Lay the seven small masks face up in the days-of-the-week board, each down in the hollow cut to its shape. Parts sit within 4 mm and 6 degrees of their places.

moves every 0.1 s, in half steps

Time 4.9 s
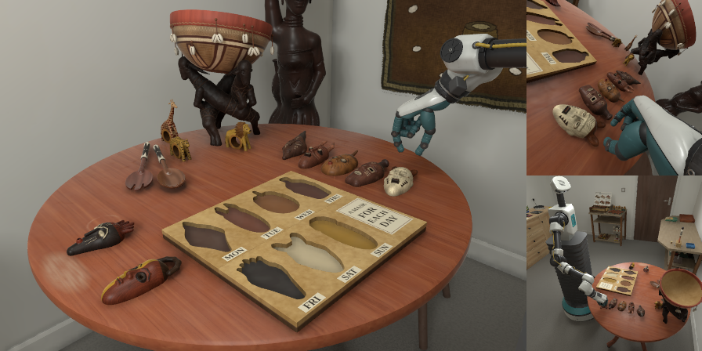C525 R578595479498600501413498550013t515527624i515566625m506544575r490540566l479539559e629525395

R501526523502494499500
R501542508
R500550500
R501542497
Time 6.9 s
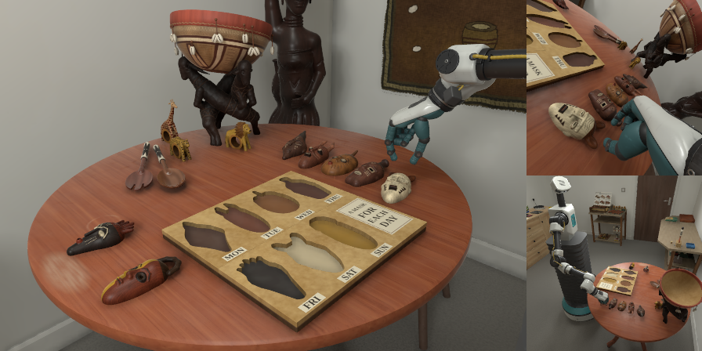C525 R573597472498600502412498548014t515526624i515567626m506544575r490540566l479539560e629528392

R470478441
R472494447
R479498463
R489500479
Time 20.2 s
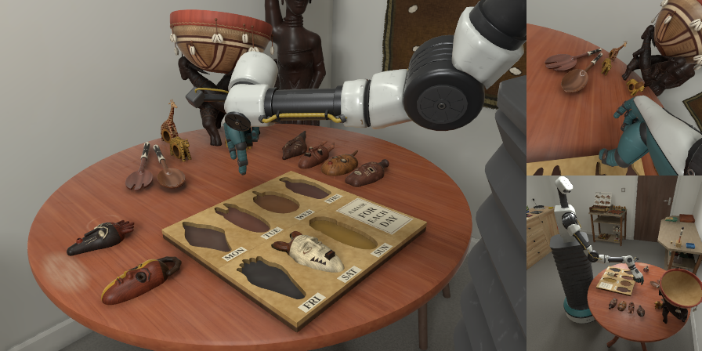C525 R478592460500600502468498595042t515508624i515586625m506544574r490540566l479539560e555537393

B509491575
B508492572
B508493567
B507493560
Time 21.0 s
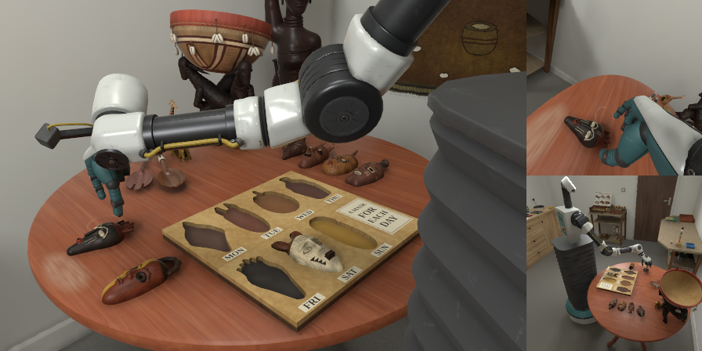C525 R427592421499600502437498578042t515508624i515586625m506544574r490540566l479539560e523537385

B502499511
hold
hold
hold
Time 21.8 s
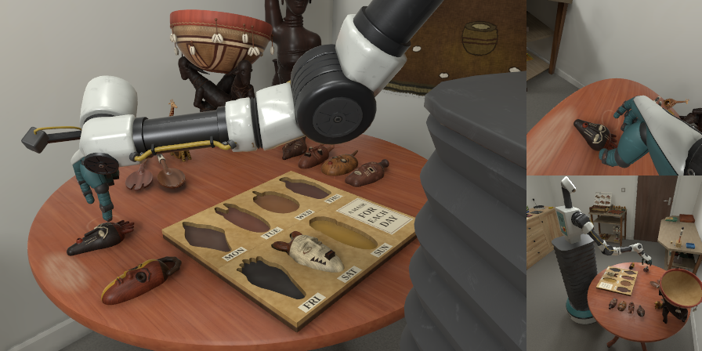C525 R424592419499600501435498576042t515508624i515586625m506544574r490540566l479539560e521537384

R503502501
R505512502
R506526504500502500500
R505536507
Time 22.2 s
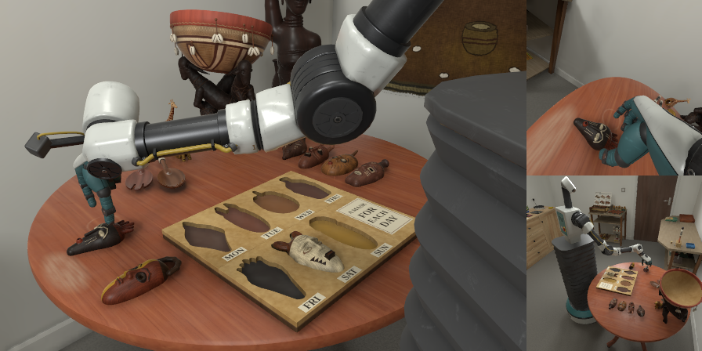C525 R425595419499600501436498577042t515508624i515586625m506544574r490540566l479539560e520537384

R504548505
R503550503
R502542499
R502528499
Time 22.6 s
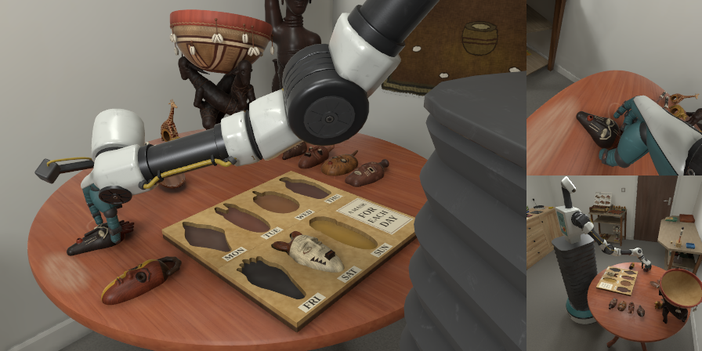C525 R425605420499600501436498577042t515508624i515586625m506544574r490540566l479539560e518536381

R501514497
R504506498
hold
hold
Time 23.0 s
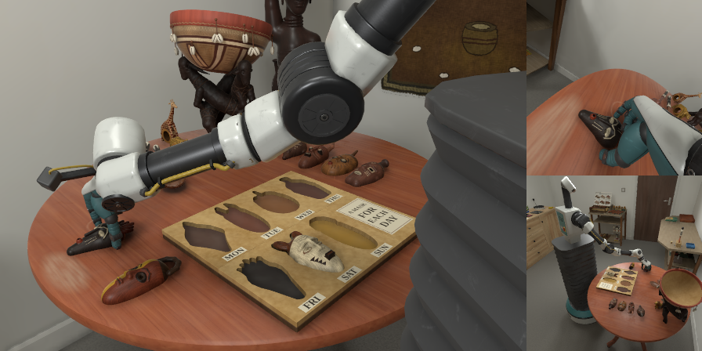C525 R425607420499600501436498577042t515508624i515586625m506544574r490540566l479539560e516536380

Rt500506500i500494500
Rt500512500i500488500
Ri500488500
Rt500512500i500489500
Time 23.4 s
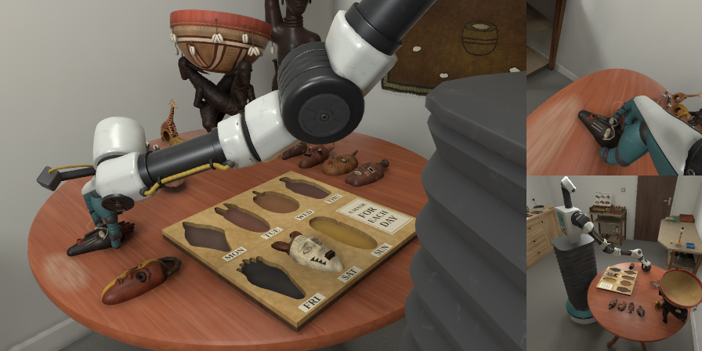C525 R425607420499600501436499577035t515511624i515578626m506544574r490540566l479539560e516536380

Rt501506500i501495500m500500499
Rt501513499i501488498m500500497r500500497l501500497
Rt501520497i502482496
Rm500500497r500500497
R504498498t501523497i502482497m500500497r500500497l501500497
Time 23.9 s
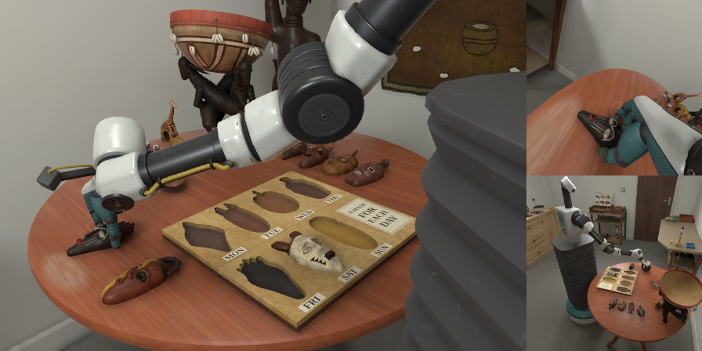C525 R425607420499600501436499577034t515511624i515577625m506544571r490540563l479539557e516536380

R504488498t501522497m500500497r500500497
R504472498m500500497
R510444498501496502500i502481496m500500497r500500497l500500498
R520426491501490502500
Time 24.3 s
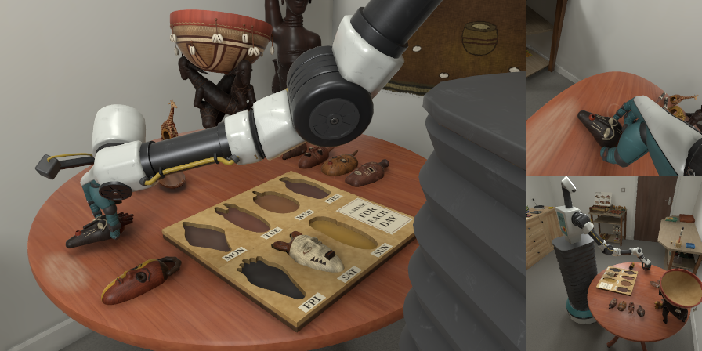C525 R426600420499600501435498576034t515512624i515578625m507544567r490540559l479539554e520537382

R540430481500476500500m500500497r500501497l500501498
R561446469500462500500
R583470459500448500500m500500497l500501499
R599486452500436500500
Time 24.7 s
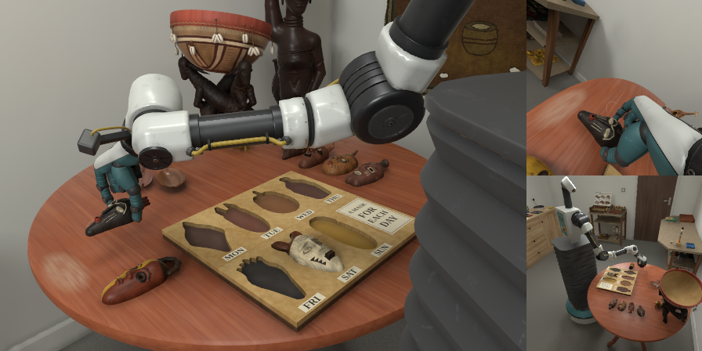C525 R436592415498600502419497559034t515512624i515577625m507544565r491540557l479540552e538542393

R606496447500430500500m500501498r499501499l500501499
R607498445499430498500
R607498445499430498500
R607498445497430499500r500502499l500501499
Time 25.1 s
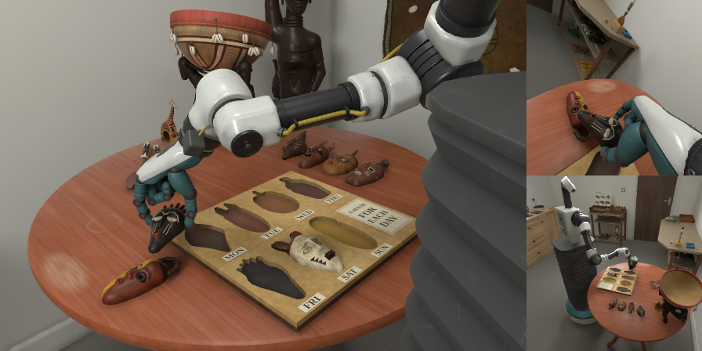C525 R461592403498600501400498509034t515512624i515577625m507545563r490541557l478541551e563535410

R607498445497430499500
R605498445497430499500
R605498445498430501500
R601498447498430501500
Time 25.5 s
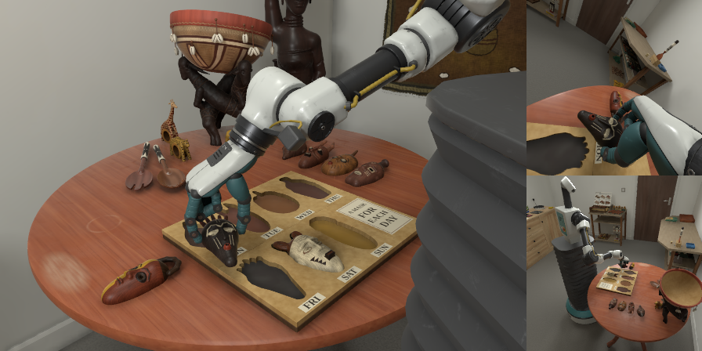C525 R482591392497600500408498461034t515512624i515577625m507545563r490543556l478542551e575518425

R591500454499438498500
R576502460499448498500
R553502472499462498500
R533502481498476501500
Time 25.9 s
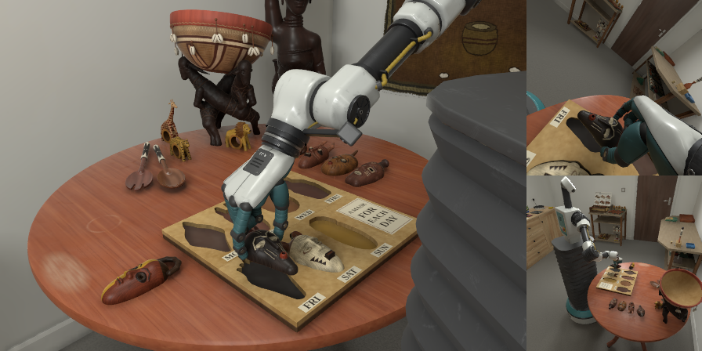C525 R496592385498600499426498433034t515512624i515577625m507545563r490543556l478542551e576505433

R514504492500488500500
R503506497
R497506499499500498500
R499504498
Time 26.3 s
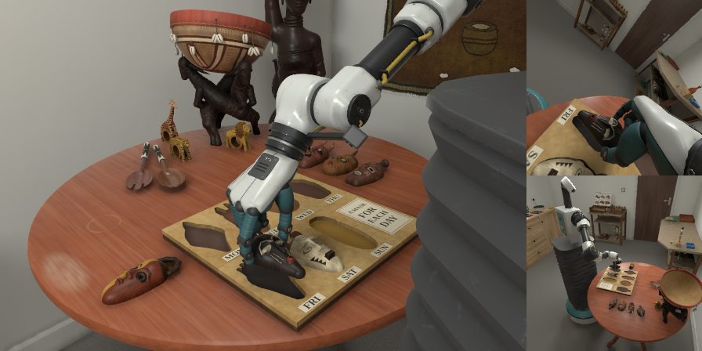C525 R497594384498600498428498431034t515512624i515577625m507545563r490543556l478542551e577506433

hold
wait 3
R497498497
hold
R497500497
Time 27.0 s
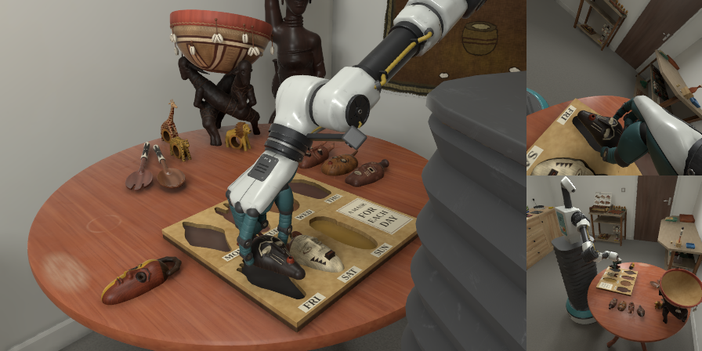C525 R497594384499600498428498431034t515512624i515577625m507545563r490543556l478542551e577506432

R497498497
hold
hold
hold
R499504498
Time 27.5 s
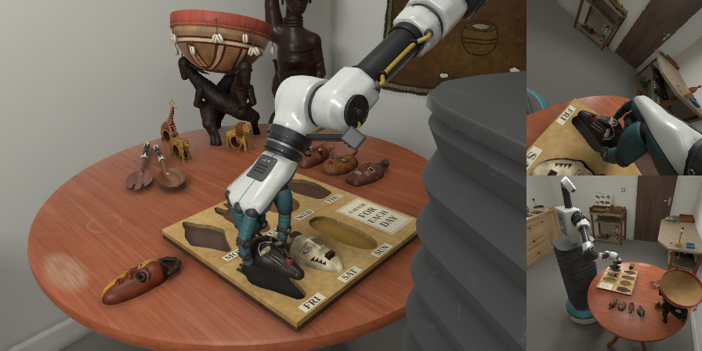C525 R497594384499600498427498431034t515512624i515577625m507545563r490543556l478542551e577507432

R497510497
R497520497
R498526496500498500500
R498528496
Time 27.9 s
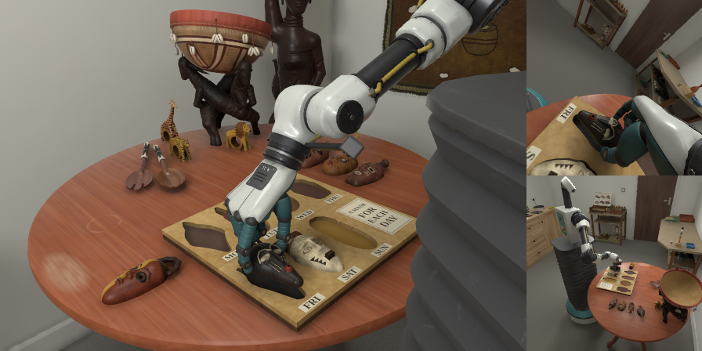C525 R497598384499600498428498431034t515512624i515577625m507545563r490543556l478542551e579513428

R499524498
R499514498
R499506498
hold
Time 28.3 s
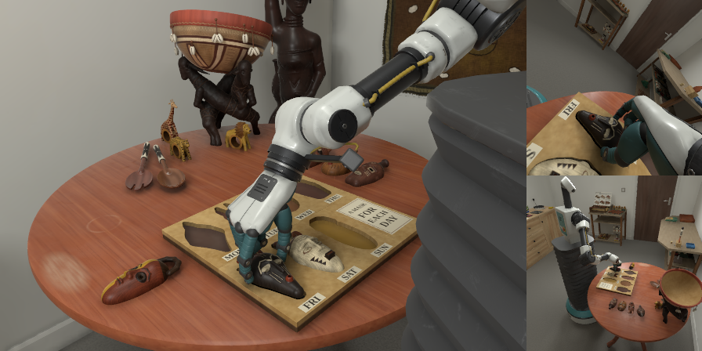C525 R497602384499600498428498431034t515512624i515577625m507545563r490543556l478542551e581517425

hold
Rt501516499i501485498
Rt500505500i500495500
R499496498t500499500i500501500
R499494498t500497500i500503500
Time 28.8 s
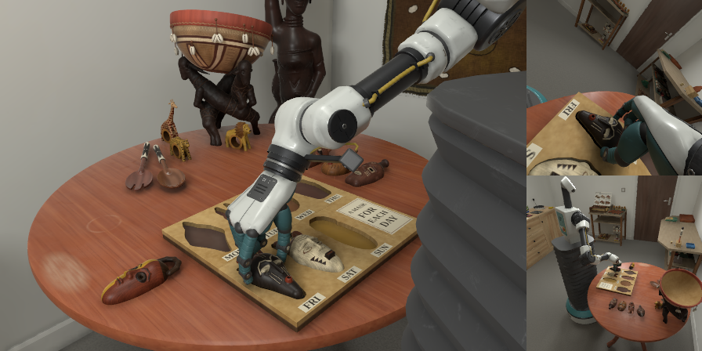C525 R497602384499600498428498431036t514511624i515579626m507545563r490543556l478542551e581517425

R499484498
R498472496t500499500i500503500m500500502r500499501l500499501
R495456498502502499500t500501500m500499506r500499502
R493450499502506499500r500498506l501498505
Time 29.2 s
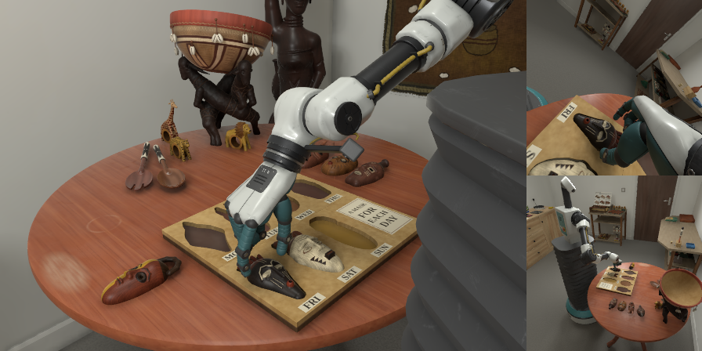C525 R497597384499600498428498431039t515509624i515582626m507544565r490542557l478541551e579511429

R481462497500518500500m500500506r500499504l501499504
R469480498498530501500t500501500m500500506l501499506
R452492499500546500500r500498503
R438496503500558500500m500500503r500498503l500499504
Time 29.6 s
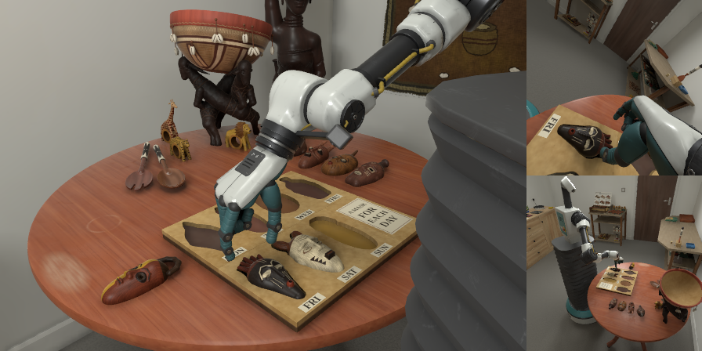C525 R491592385499600498416498446037t515510624i515582625m507544573r490540561l479540557e579513428

R429498503501568502500r500499503l500500502
R427498503503572501500m500500501r500500502l500500501
R426498502502572499500
R425498502502572499500r500501501
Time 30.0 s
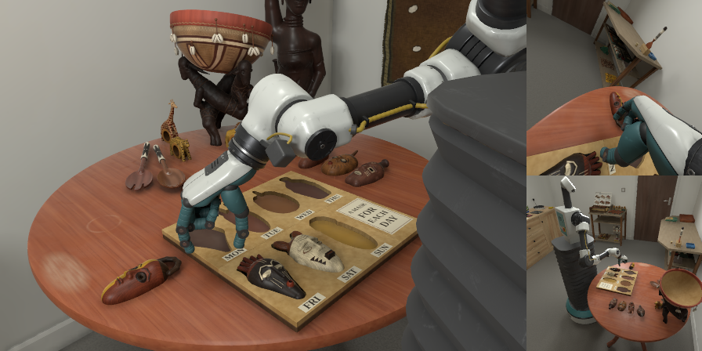C525 R477592386498600499400498492037t515510624i515582625m506544574r490539565l478539559e579535407

R425498504502570499500r500501501
R427498503502570499500r500501501
R425500504503572501500
R427500503503570501500
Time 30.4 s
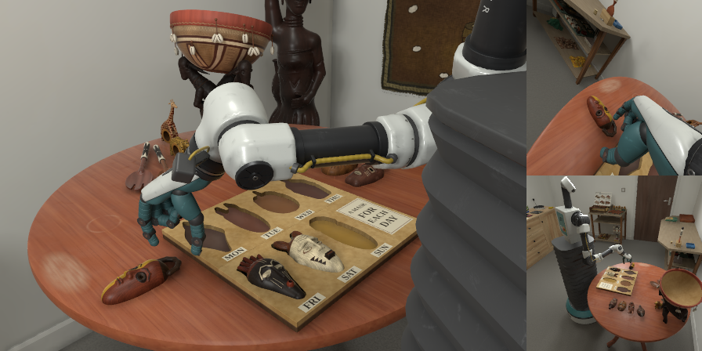C525 R462592387498600500409498541037t515511624i515582625m506544574r490540566l478539559e565548385

R435504502502562499500
R446506502502552499500
R461508502502538499500
R476506500501524502500
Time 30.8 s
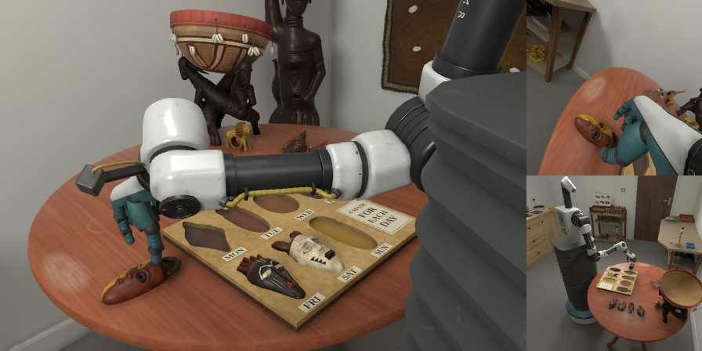C525 R450593388499600501430498572037t515511624i515582625m506544574r490540566l478539559e549551372

R491506500501512502500
R497506499
R500506500
R502504499
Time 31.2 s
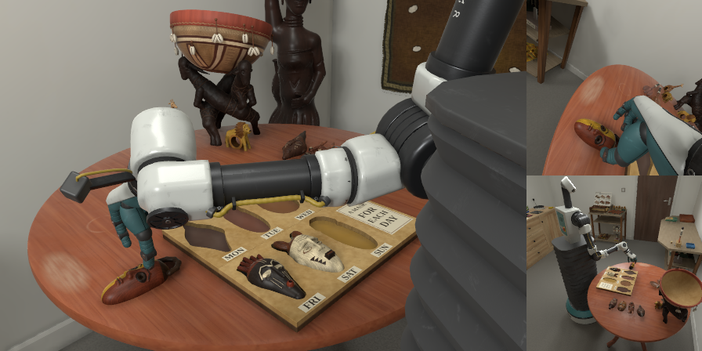C525 R449595388498600502434498575037t515511624i515582625m506544574r490540566l478539559e547551370

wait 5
R502496499
hold
hold
hold
R502504499
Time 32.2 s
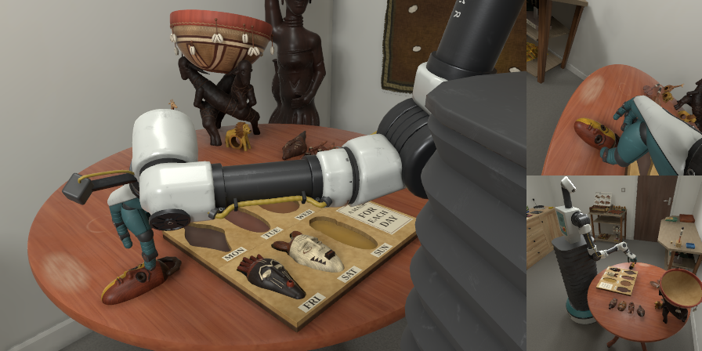C525 R449595388498600502434498575037t515511624i515582625m506544574r490540566l478539559e547551371

R504516498
R504532498
R501542497499498498500
R501544497
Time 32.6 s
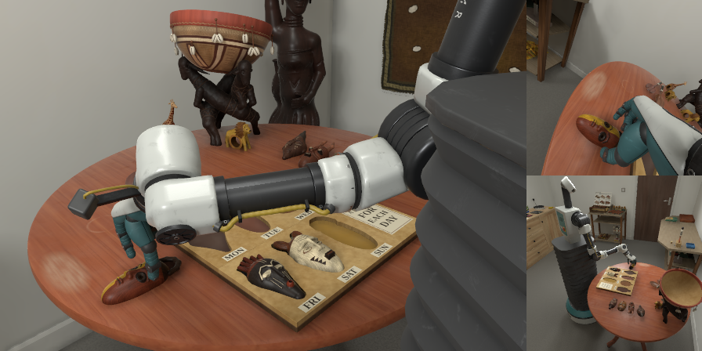C525 R450602388499600502434498575037t515511624i515582625m506544574r490540566l478539559e547551370

R501536497500500500500
R501524497
R499510498
hold
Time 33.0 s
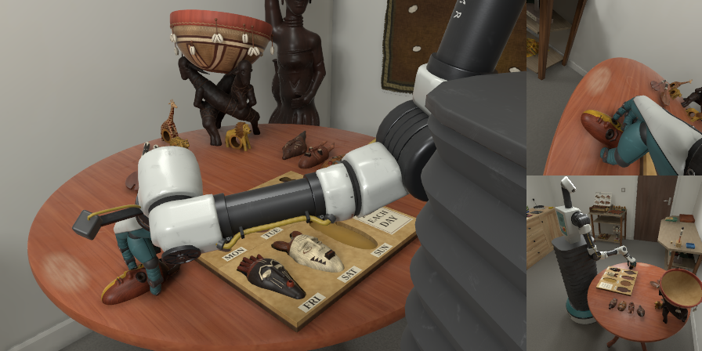C525 R449607388499600501434498575038t514510624i515582625m506544574r490540566l478539559e547551369

R502502499t501501500
hold
hold
Rt501512500i500488500
hold
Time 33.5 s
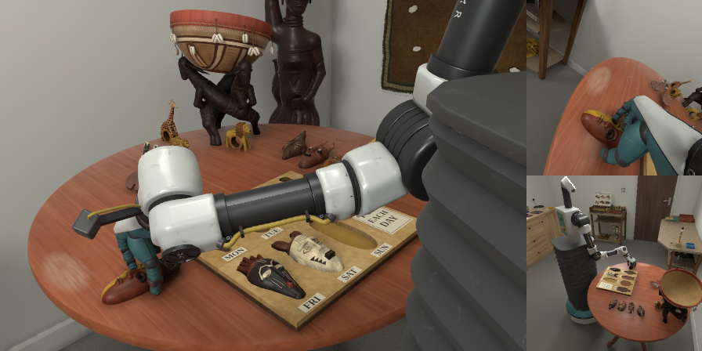C525 R449607388499600501434499575036t514510624i515580626m506544574r490540566l478539559e547551369

Rt501512500i500488500
Rt501500500i501498500
Rt501507499i501491498m500500499r500500499l500500499
Rt501514498i502484496m500500497r500500497l501500497
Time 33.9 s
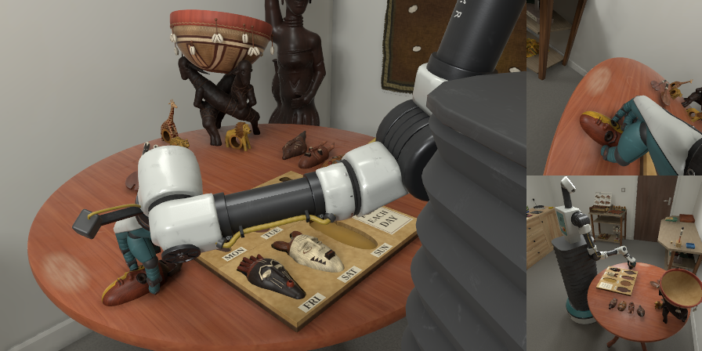C525 R449607388499600501434499575030t514513624i515573626m507544574r490540565l478539559e547551369

Rt501520497i502481495
Rt502520497m500500497r500500497
Rt502521497i503482496m500500497r500500497l501500498
Rm500500497l500500498
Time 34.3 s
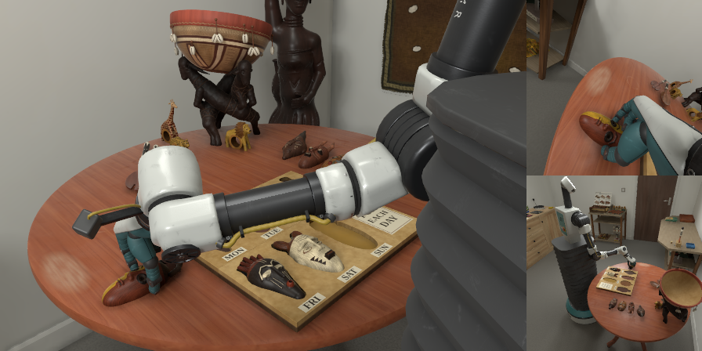C525 R449607388499600501434499575029t514514624i516572625m507544570r490540561l479539556e547551369

R502494499i502482496m500500497r500500497l500500498
R502482499m500500497r500500497l500500498
R503458497501496502500
R506432493501492502500m500500497r500501498l500501498
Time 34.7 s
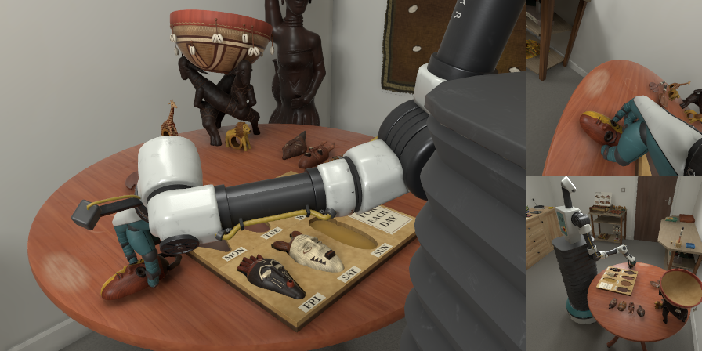C525 R450602388499600501433498574029t515514624i515572625m507544566r491540559l479540553e548551370

R511424486500480500500
R516438478500466500500
R526462469502450499500i503481495m500501498r499501499l500501499
R531482462500438500500
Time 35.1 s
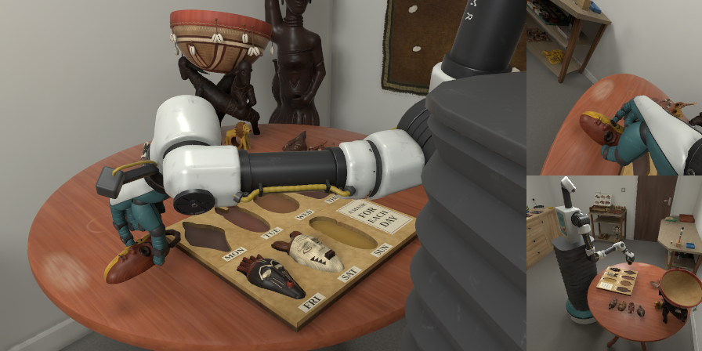C525 R453592383498600502415498553029t515514624i515572625m507544564r490541557l478541552e554551373

R534492457500432500500
R535496454500428500500r500501499l500501499
R535498454500428500500
R535498454498428501500
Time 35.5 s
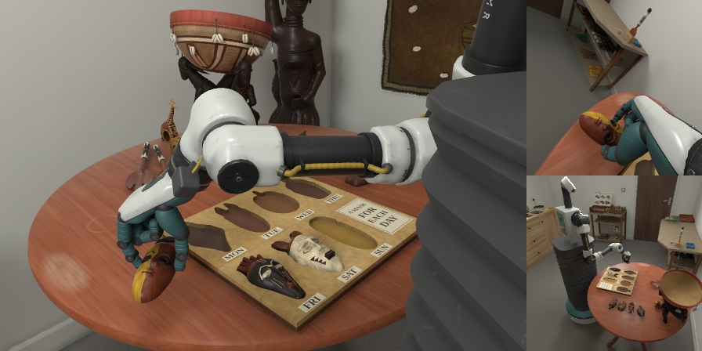C525 R460592374498600501400498507029t515514624i515572625m507545563r490542556l478542551e564550379

R535498454498428501500
R535498454499428498500
R535498454499428498500
R533498455497428499500
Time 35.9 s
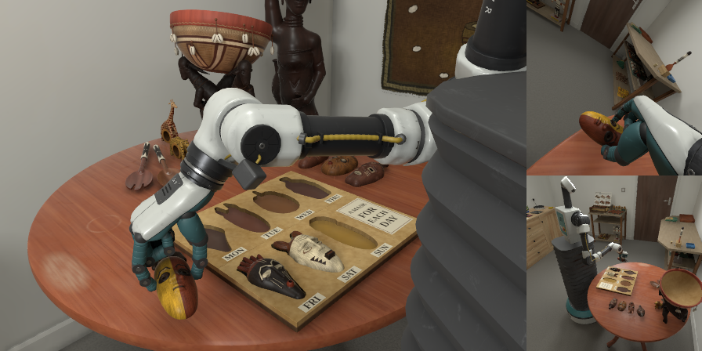C525 R467591365498600500409498458029t515514624i515572625m507545563r490542556l478542551e568548387

R532498458498432501500
R528498464500440500500
R522498471499452498500
R515498478499468498500
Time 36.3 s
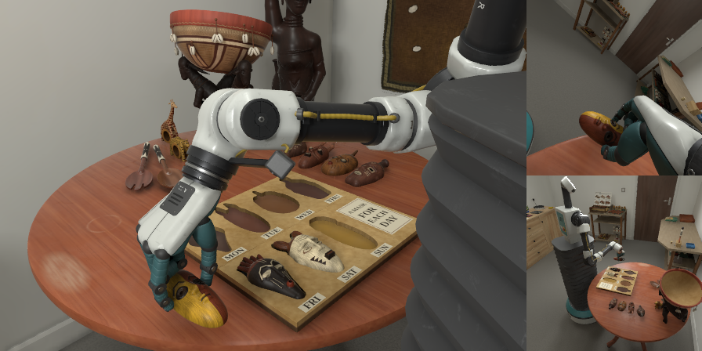C525 R473591359498600499432498427029t515514624i515572625m507545563r490542556l478542551e567546392

R508498488499482498500
hold
hold
hold
hold
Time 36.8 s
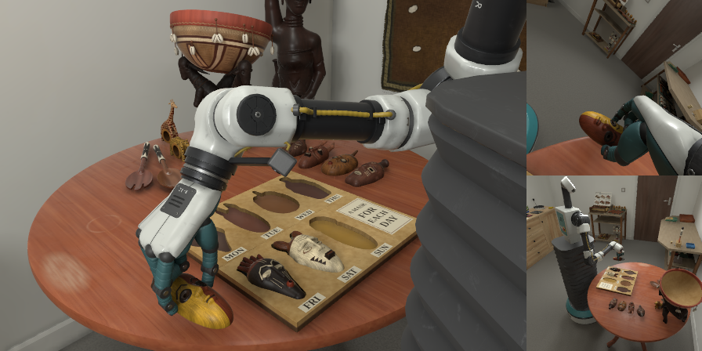C525 R473591358499600498436498423029t515514624i515572625m507545563r490542556l478542551e566546392

hold
R498500496
hold
hold
hold
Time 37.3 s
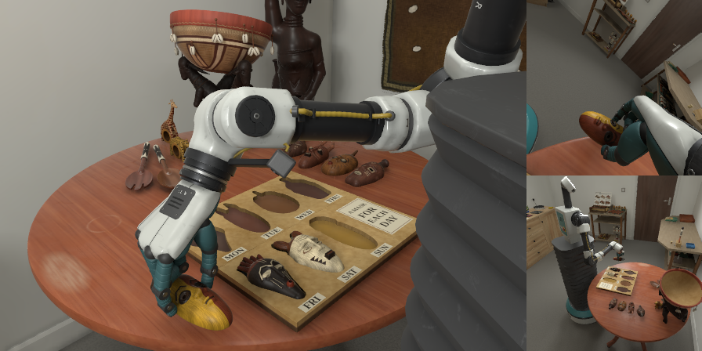C525 R473592358499600499436498423029t515514624i515572625m507545563r490542556l478542551e565546392

B497499499
B490495497
B480491494
B470486492
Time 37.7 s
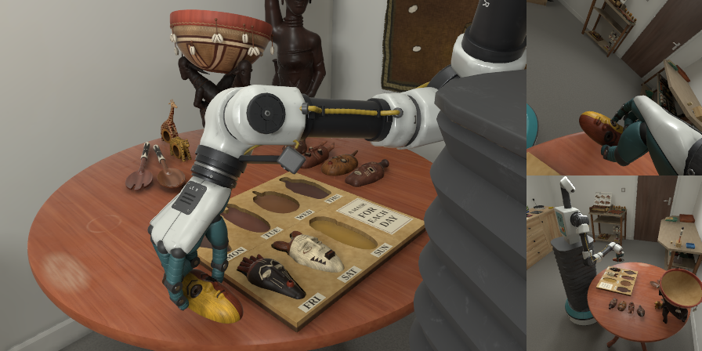C525 R478592362499600499435499424029t515514624i515572625m507545563r490542556l478542551e570546395

B463483490
B460482489
B461482489
B465484490
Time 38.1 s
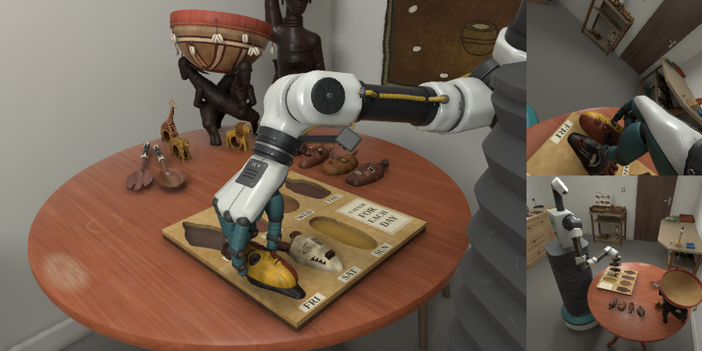C525 R496592377498600498433498426029t515514624i515572625m507545563r490542556l478542551e587546406

B472487492
B481491494
Rt503521496r500501500 B491496497
B495497498
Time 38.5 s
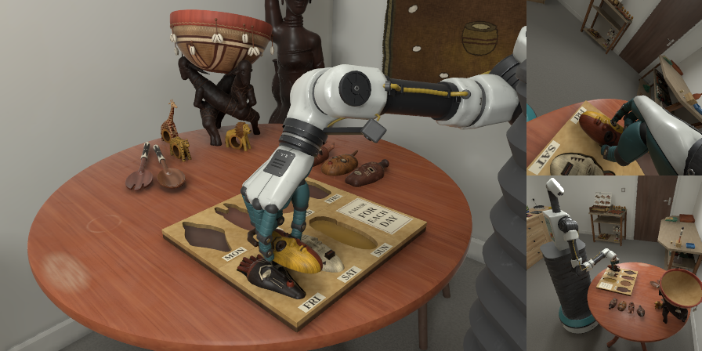C525 R503592383498600498431498427029t515514624i515572625m507545563r490543556l478542551e596546410

B491493497
B483486495
B475481492
B470478490
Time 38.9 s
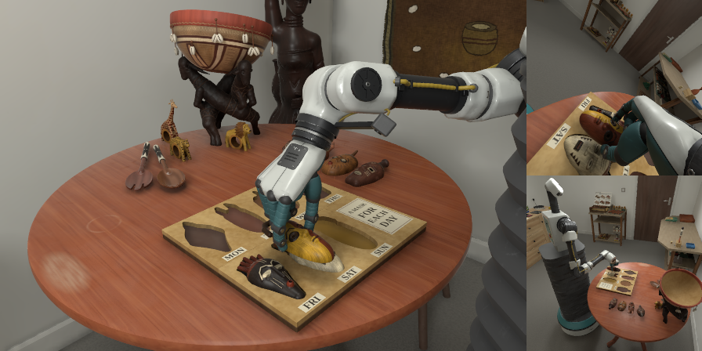C525 R511592392499600499430498429029t516515624i515572625m507545563r490543556l478542551e604546418

Rt501520497 B467476489
B468476490
B470478491
B475481492
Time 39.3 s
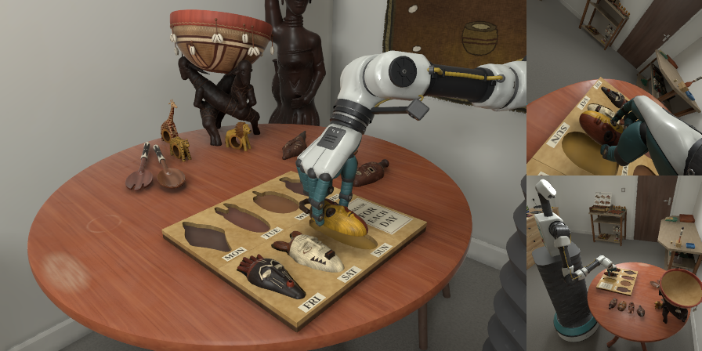C525 R525592407498600498428498431029t516514624i515572625m507545563r490543556l478542551e619546429

R496498495 B481486493
B489492496
hold
hold
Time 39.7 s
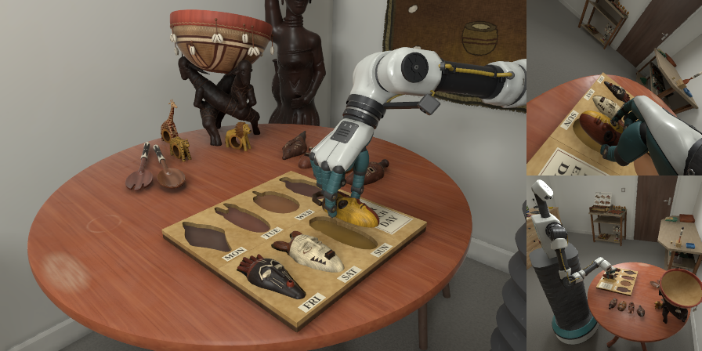C525 R530592411498600499427498431029t516514624i515572625m507545563r490543556l478542551e625546433

hold
hold
hold
hold
